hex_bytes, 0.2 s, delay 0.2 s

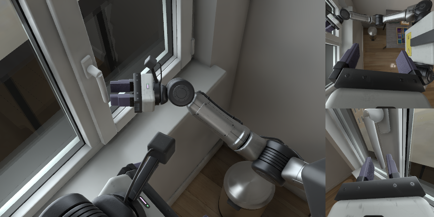R -162 836 571, -99 -9 -6, -7 6 100, 33. L -12 515 172, 51 72 48, 66 3 -75, 94. Camera 2167, -4 85 53, 100 4 0

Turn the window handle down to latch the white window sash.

8057426628027F68022A1800800800800800800000
